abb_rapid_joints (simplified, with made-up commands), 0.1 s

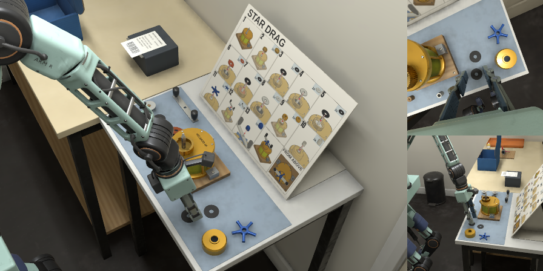R joints 0 29 -18 123 35 17 -36, 488 -125 830, 26 -5 -96, -20 -98 0, 45. Torso joints 310. Base. Camera 116 -679 1857, 38 52 -76, 81 -58 1
MoveAbsJ [0.2,29.0,-18.3,122.5,34.9,17.2,-35.7], v10, fine, tool0;
g_MoveTo 44.7;
Set_torso [309.8];
Set_base [0.0,0.0,0.0];

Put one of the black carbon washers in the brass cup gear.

MoveAbsJ [1.0,29.7,-17.4,122.3,35.2,16.8,-36.6], v50, fine, tool0;
Set_base [0.0,-0.2,0.0];
